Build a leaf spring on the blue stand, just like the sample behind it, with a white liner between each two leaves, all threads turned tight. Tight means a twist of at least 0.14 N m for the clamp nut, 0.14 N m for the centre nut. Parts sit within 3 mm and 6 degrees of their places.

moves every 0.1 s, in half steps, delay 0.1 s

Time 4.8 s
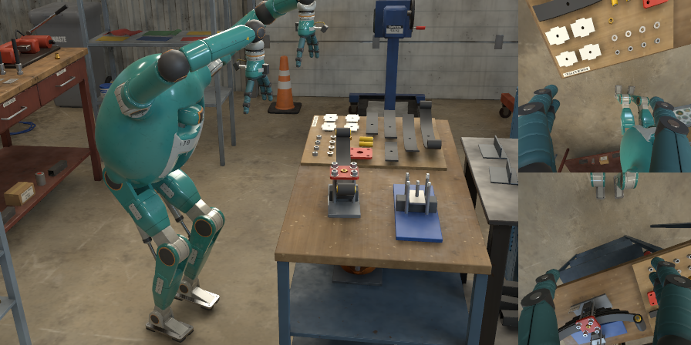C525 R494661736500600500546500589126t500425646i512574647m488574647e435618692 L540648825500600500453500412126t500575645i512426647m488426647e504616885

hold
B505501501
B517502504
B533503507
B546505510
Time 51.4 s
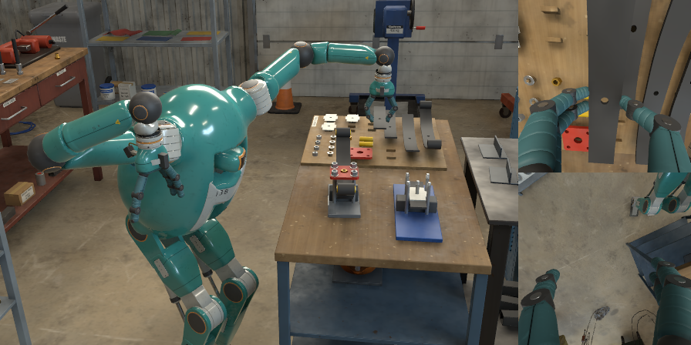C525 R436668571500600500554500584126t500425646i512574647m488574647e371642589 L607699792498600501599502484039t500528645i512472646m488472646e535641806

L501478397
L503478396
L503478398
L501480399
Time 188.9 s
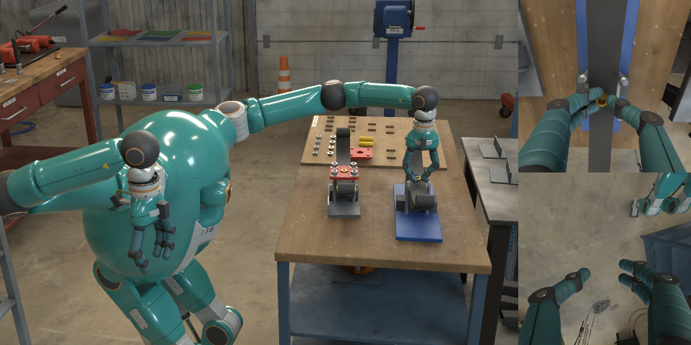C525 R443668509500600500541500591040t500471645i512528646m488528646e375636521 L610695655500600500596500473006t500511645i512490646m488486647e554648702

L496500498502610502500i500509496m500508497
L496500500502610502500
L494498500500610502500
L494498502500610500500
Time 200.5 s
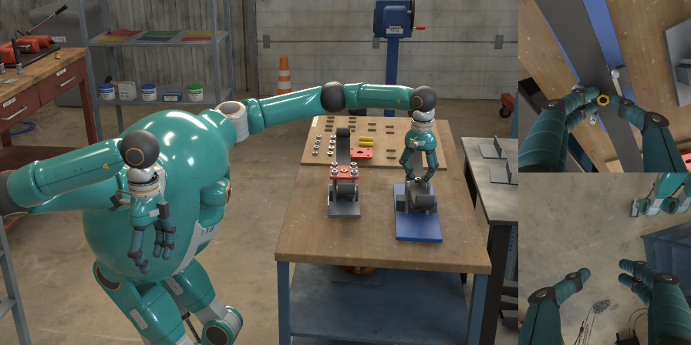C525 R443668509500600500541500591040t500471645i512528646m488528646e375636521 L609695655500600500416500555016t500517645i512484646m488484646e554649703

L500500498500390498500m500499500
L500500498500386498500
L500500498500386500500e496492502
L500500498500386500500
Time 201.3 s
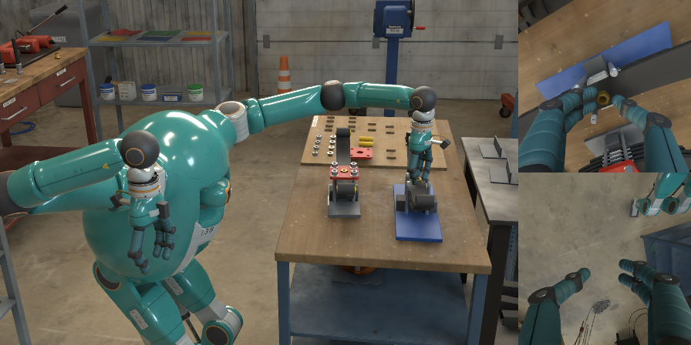C525 R443668509500600500541500591040t500471645i512528646m488528646e375636521 L609695654500600500449500414022t500520646i512481647m488481646e553648702

L502500498500386500500
L504500500500386498500
L502500502500386498500
L502500502500386500500
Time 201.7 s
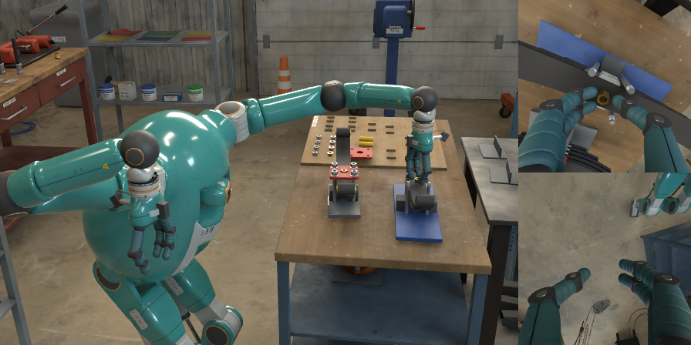C525 R443668509500600500541500591040t500471645i512528646m488528646e375636521 L610695654500600500532500405022t500520646i512481647m488481646e554648702

L502500502500386500500e500494498
L502500500500386500500
L500500502500386500500
L500500504500386500500
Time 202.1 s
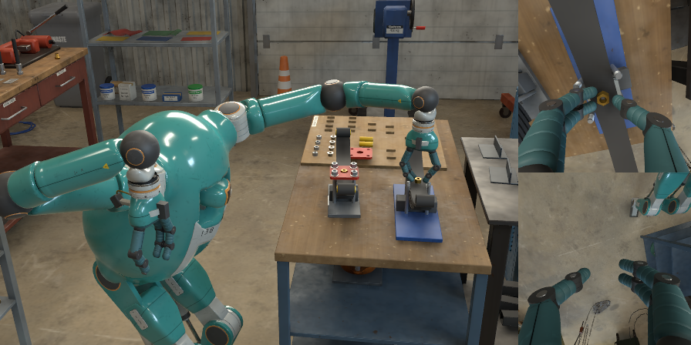C525 R443668509500600500541500591040t500471645i512528646m488528646e375636521 L610695654500600500593500462022t500520646i512481647m488481646e554648702

L500500504502386500500
L498500502502386500500
L498500500500386498500
L498500502500386498500e498488504
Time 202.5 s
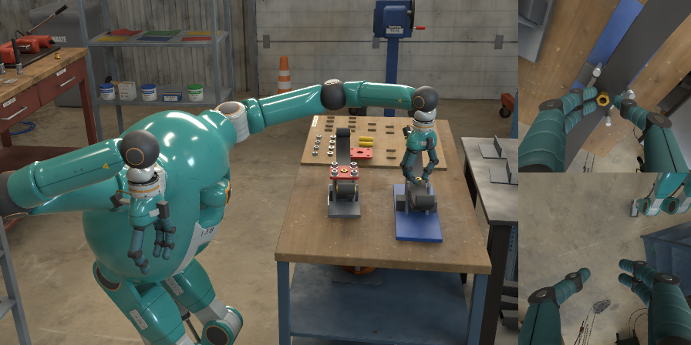C525 R443668509500600500541500591040t500471645i512528646m488528646e375636521 L610695655499600500589500545022t500520646i512481647m488481646e553647702

L498500502500386500500
L500498500500386498500
L498502500500386500500
L498500500500394500500
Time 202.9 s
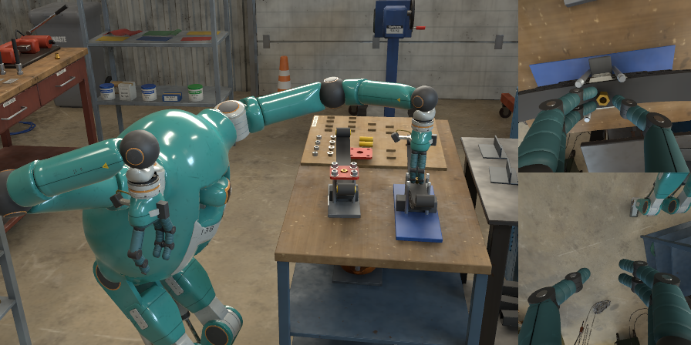C525 R443668509500600500541500591040t500471645i512528646m488528646e375636521 L610695655500600500524500597022t500520646i512481647m488481646e553646702

L500500502500432500500
L500500500
hold
hold
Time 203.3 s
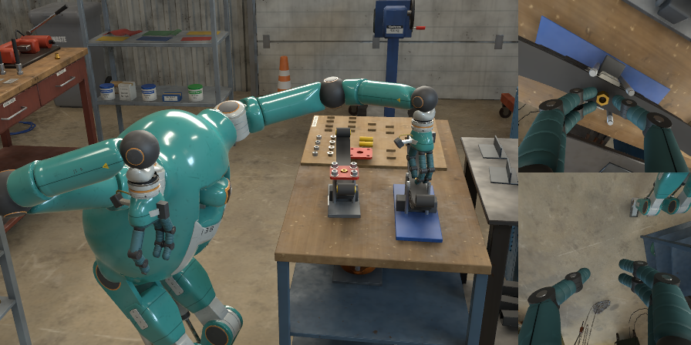C525 R443668509500600500541500591040t500471645i512528646m488528646e375636521 L609695655500600500473500596022t500520646i512481647m488481646e553646702

hold
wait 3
L500502502
hold
L500500500
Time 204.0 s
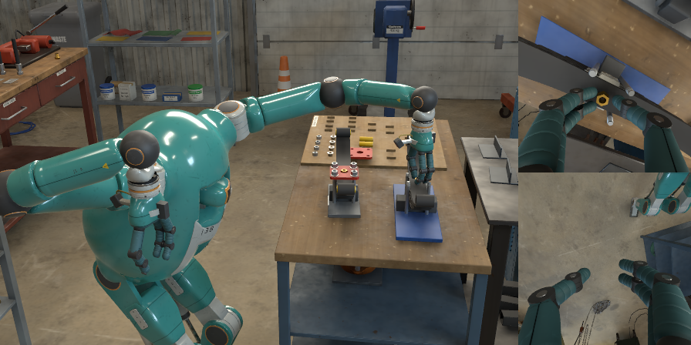C525 R443668509500600500541500591040t500471645i512528646m488528646e375636521 L609695655500600500474500596022t500520646i512481647m488481646e553646703

hold
L500500500500502500500t500495500i500504500m500503500
L500500500500514500500i500505500m500504500
L500500500500524500500t500494500i500505500
L500500500500520500500t500495500i500505500m500504500
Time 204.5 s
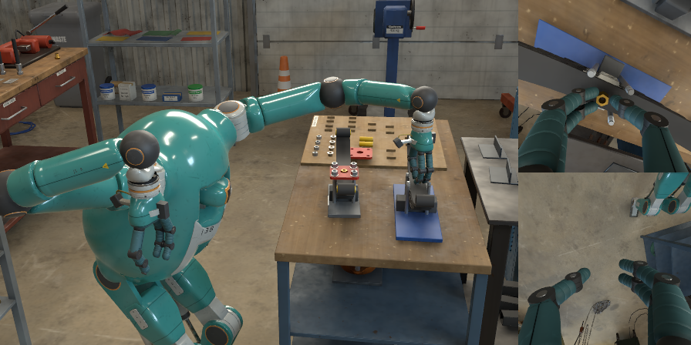C525 R443668509500600500541500591040t500471645i512528646m488528646e375636521 L609695655500600500480500598015t500516646i512485647m488484646e553646703

Lt500495500i500505500m500504501
Lt500499500i500506500m500499501
Li500506500m500499500
Lt500500499i500507499
L500500500500506500500t500497499i500503498m500502499
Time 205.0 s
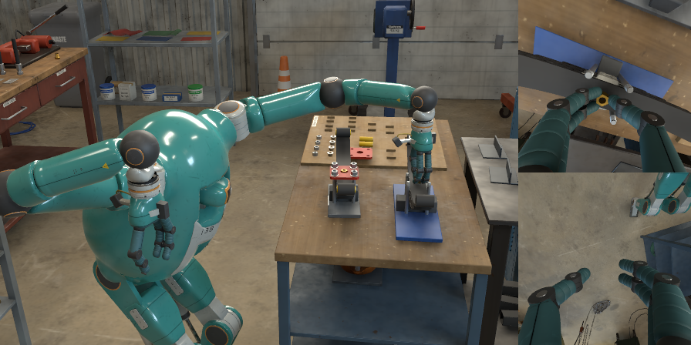C525 R443668509500600500541500591040t500471645i512528646m488528646e375636521 L609695655500600500486500599010t500513646i512488648m488485647e553646703

L502500500500542500500t500492497i500506497m500507498
L502500502500582500500t500486494i500510495m500511496
L502500500500600500500t500485494i500512495m500511496
L502500498500602500500t500488495i500511496m500509497
